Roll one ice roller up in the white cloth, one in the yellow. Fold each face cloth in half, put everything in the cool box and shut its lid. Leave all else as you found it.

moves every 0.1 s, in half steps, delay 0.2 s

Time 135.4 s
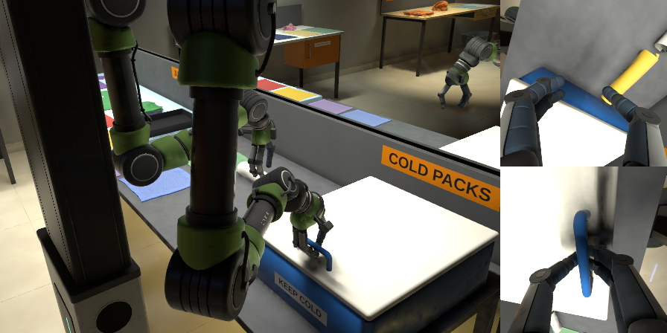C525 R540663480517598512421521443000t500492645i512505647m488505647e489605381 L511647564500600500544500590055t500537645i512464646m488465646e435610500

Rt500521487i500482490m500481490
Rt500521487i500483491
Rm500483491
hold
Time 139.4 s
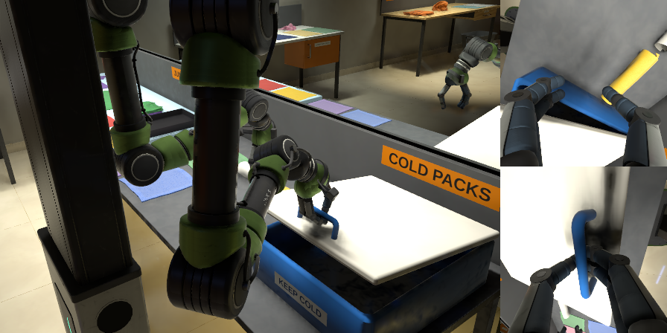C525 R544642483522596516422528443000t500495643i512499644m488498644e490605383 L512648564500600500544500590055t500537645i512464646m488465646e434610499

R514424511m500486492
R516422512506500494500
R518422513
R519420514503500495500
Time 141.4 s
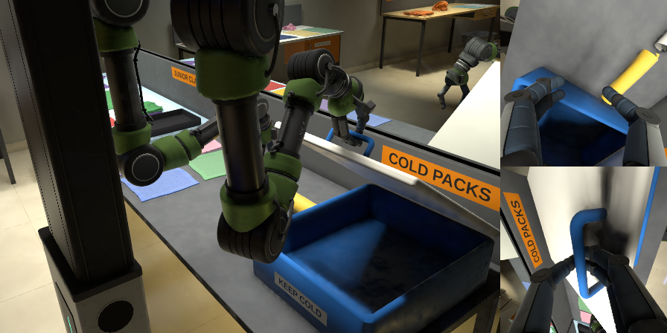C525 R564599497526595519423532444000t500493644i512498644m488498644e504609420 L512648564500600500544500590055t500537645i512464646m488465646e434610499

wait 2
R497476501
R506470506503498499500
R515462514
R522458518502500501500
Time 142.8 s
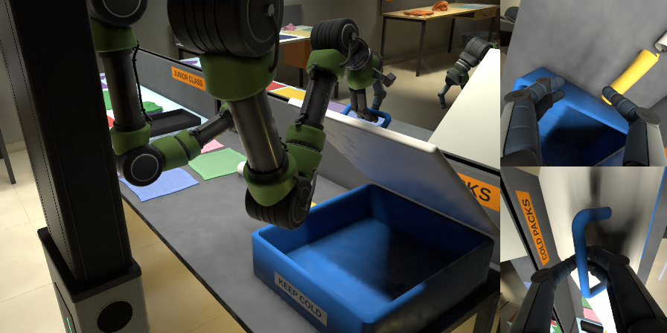C525 R576587506522596517422527443000t500495644i512499644m488498645e517604437 L512648564500600500544500590055t500537645i512464646m488465646e434610499

R548444536494500510500
R548444536493500512500
R550446537493500512500
R550448537493498512500
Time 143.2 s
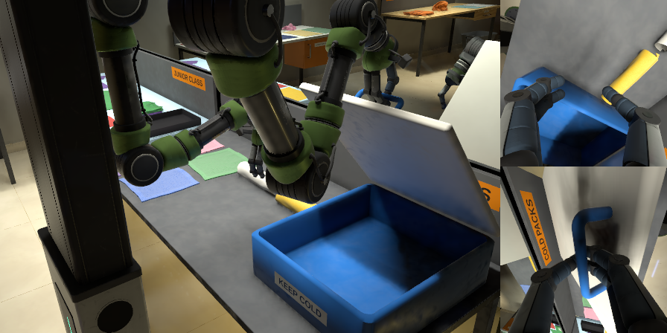C525 R584580511516598512421520443000t500495644i512499644m488498645e527597449 L512648564500600500544500590055t500537645i512464646m488465646e434610499

R547450538491498511500
R547452538492500509500
R545456537492500509500
R544458536494500510500
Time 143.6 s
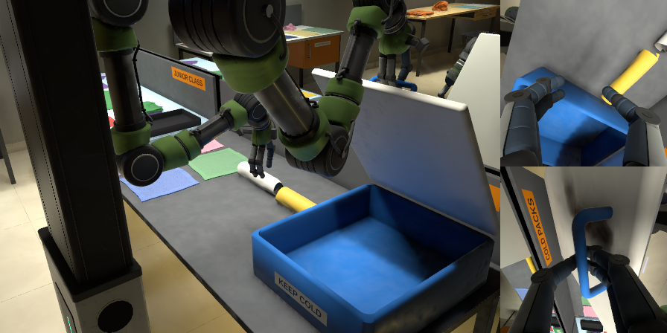C525 R592574517509599507420511441000t500495644i512499644m488498645e537587458 L512648564500600500544500590055t500537645i512464646m488465646e434610499

R540462531494500510500
R536464529494500510500
R533468527495500509500
R528470524496500507500
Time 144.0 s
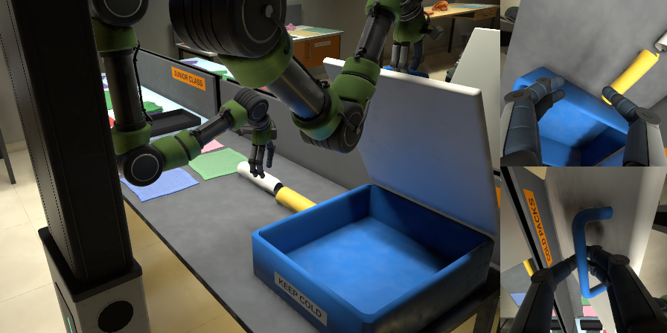C525 R600570523502600502419503441000t500495644i512499644m488498645e544577465 L512648564500600500544500590055t500537645i512464646m488465646e434610499

R516474517
R506480509
hold
hold
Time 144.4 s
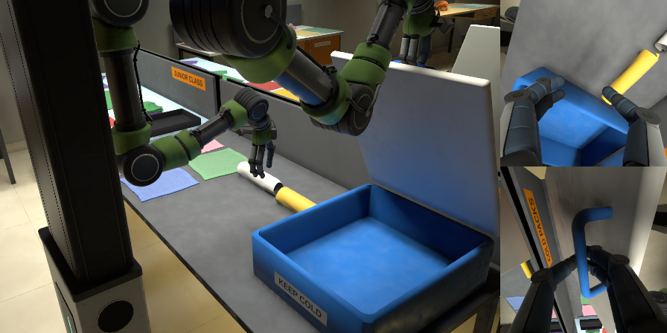C525 R605568526497600499419497441000t500495644i512499644m488498645e549570468 L512648564500600500544500590055t500537645i512464646m488465646e434610499

hold
R495488501
R496492502
R498496503
R498500503
R501502503
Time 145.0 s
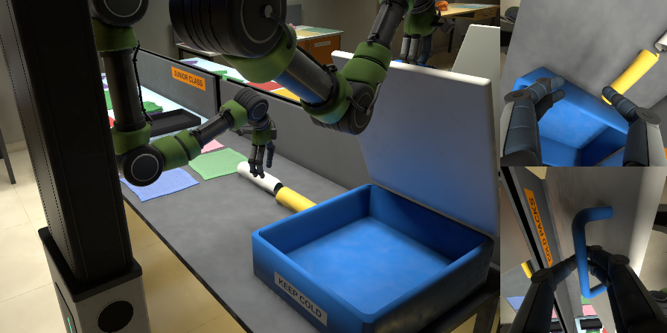C525 R605568527497600499419497441000t500495644i512499644m488498645e549569468 L512647564500600500544500590055t500537645i512464646m488465646e434610499

R501504503
R502504501
hold
hold
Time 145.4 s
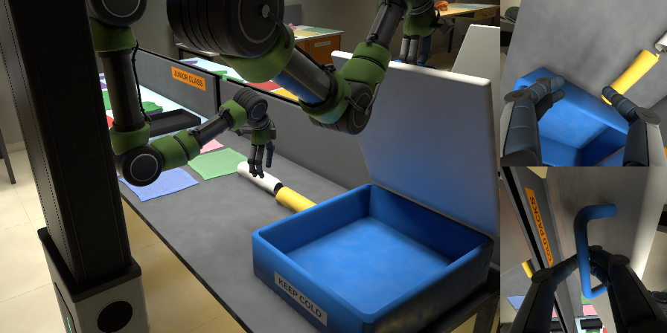C525 R605568527498600499419498441000t500496643i512499644m488498645e549569468 L511647564500600500544500590055t500537645i512464646m488465646e434610499

Ri500486492
R499498497
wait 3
Rt500517490i500488493m500487492
Rt500510494i500493496m500492495
Rt500504498i500498499m500497498
Rt500498501i500503501m500502501
Rt500497501i500503501m500502501
hold
R498498496
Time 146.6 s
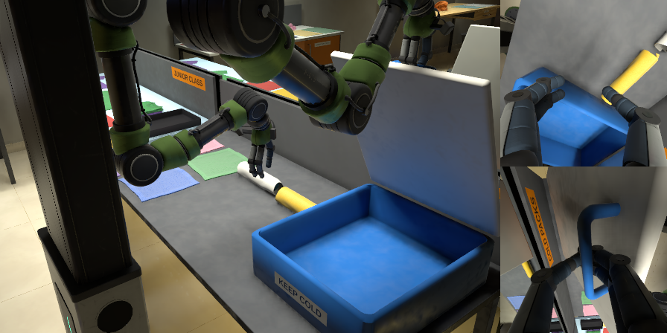C525 R605569528498600499419498441000t500495644i512502645m488501646e549570468 L511648564500600500544500590055t500537645i512464646m488465646e434610499

R496500495
R492502493
R491502492
R491502492
Ri500499500
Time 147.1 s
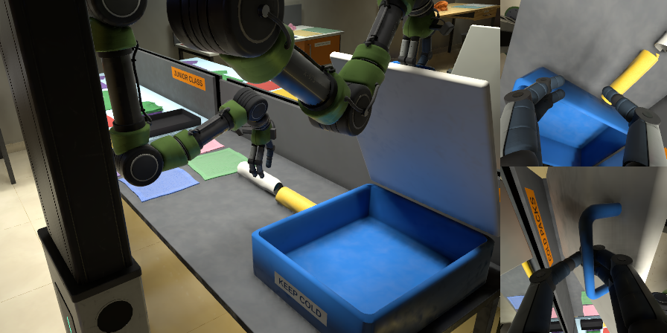C525 R605569527498600499419498441000t500493644i512503646m488502646e549570468 L511647564500600500544500590055t500537645i512464646m488465646e434610499

R496500495
hold
Rt500501500
hold
Rm500499500
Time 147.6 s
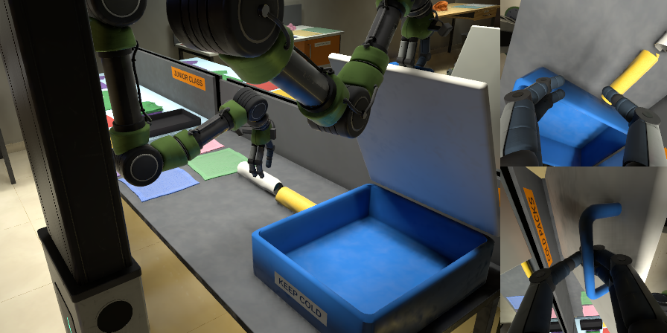C525 R604570527498600499419498441000t500494644i512503646m488502646e549571468 L511647564500600500544500590055t500537645i512464646m488465646e434610499

Ri500498500
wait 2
Ri500498499m500498499 L510486503499500495500t500507500i500493500m500492500
L519472511498502487500
Rt500501500 L529458518497502482500
L535450519497504477500t500503500
L541444520497504475500
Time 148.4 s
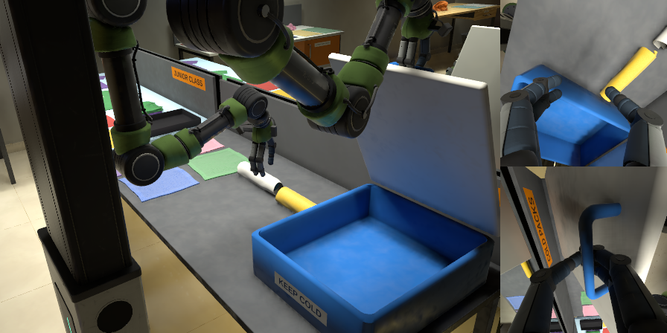C525 R604570527498600499419498441000t500494644i512502646m488502646e549571468 L513645565504600499545499590066t500542645i512459646m488459646e435610500

L545440523497506470500
L549436523495506469500
L552434522495506466500
L555432522494506464500
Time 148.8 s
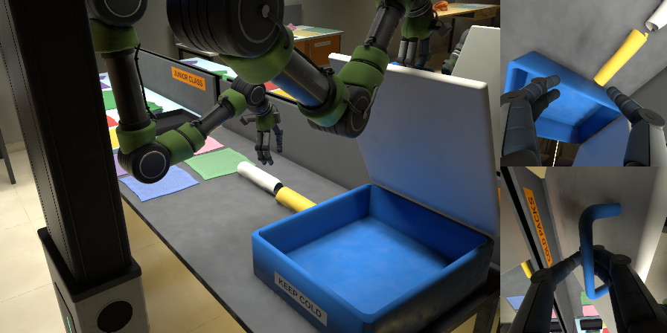C525 R604570527498600499419498441000t500494644i512503646m488502646e549571468 L520637569518598497546494588069t500544645i512458646m488457646e438610502

L556432520495506462500
L559432519493506461500
L561432516493506461500
L562434514493506461500
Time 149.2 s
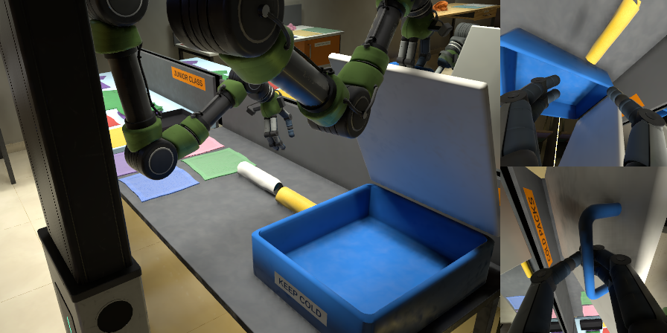C525 R604570527498600499419498441000t500494644i512503646m488502646e548571468 L530626572536593493547488587069t500544645i512458646m488457646e442609506

L562434514494508459500
L561438511494508459500
L559438510494508459500
Rm500498499 L559442508494506459500
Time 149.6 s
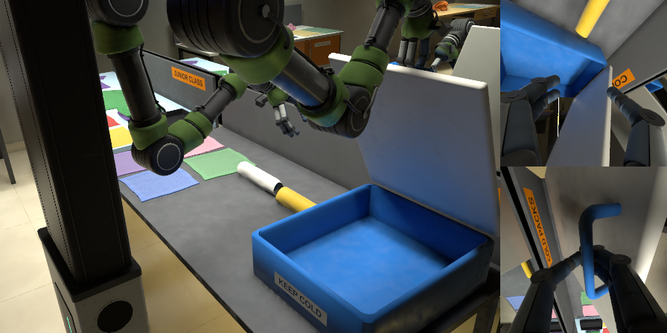C525 R604570527498600499419498441000t500494644i512503646m488502646e548571468 L540616575555583488547481586069t500544645i512458646m488457646e445609510

L557444507493506461500
L555448503493506461500
L553452502494506464500
L552456499496506465500
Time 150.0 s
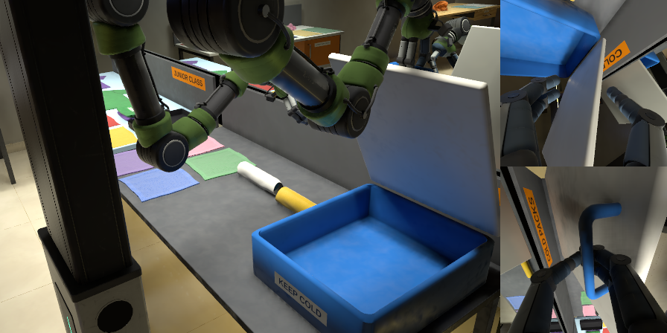C525 R604570527498600499419498441000t500494644i512503646m488502646e548571468 L550606577571569483546474585069t500544645i512458646m488457646e447608513

L550460495495504466500
L547466491495504469500
L543468491496504472500
L538472491497504475500
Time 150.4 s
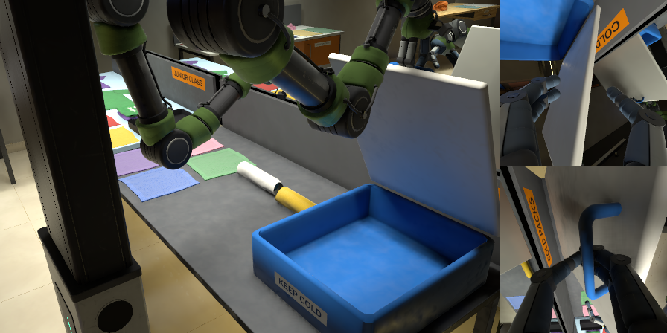C525 R604570527498600499419498441000t500494644i512503646m488502646e548571468 L559599577582553479543468584069t500544645i512458646m488457646e450607515

L531476491497504477500
L521484492498502485500
hold
hold
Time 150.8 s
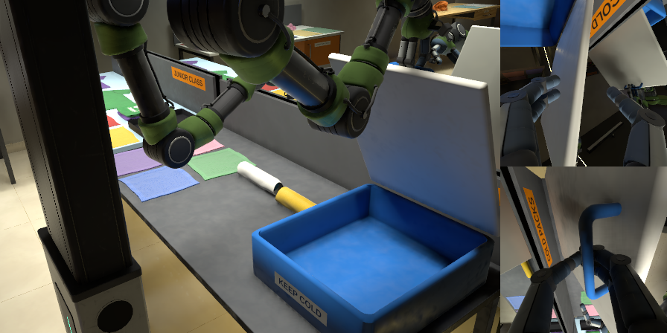C525 R604570527498600499419498441000t500494644i512503646m488502646e548571468 L565595575588541476540464584069t500544645i512458646m488457646e451607516

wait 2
L503498490
L510498483
L518498474
L522498467
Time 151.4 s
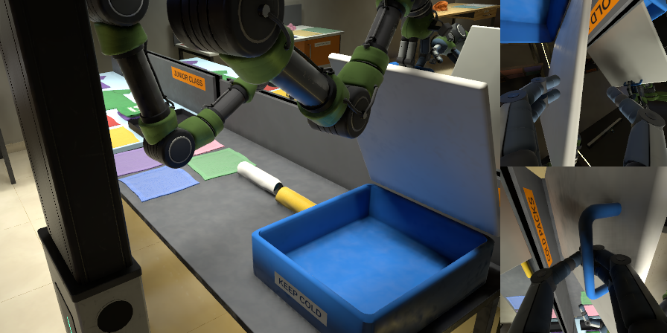C525 R604570527498600499419498441000t500494644i512503646m488502646e548571468 L566594575589539476539463584069t500544645i512458646m488457646e451607516

L526496462
L527496460
L528496461
L527498463
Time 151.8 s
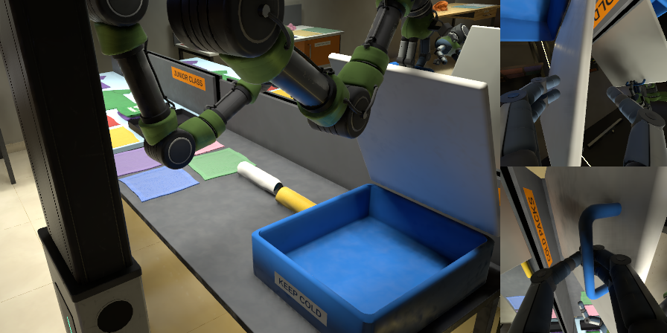C525 R604570527498600499419498441000t500494644i512503646m488502646e548571468 L570594571589539476539463584069t500544645i512458646m488457646e452607515

L524498465501502498500
L519498472
L512498479
hold
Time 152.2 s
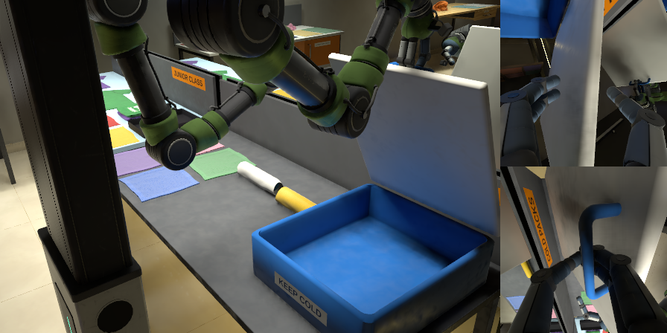C525 R604570527498600499419498441000t500494644i512503646m488502646e548571468 L574594565589539476539463584069t500544645i512458646m488457646e453607514

hold
hold
hold
Lt500491500i500509500m500509500
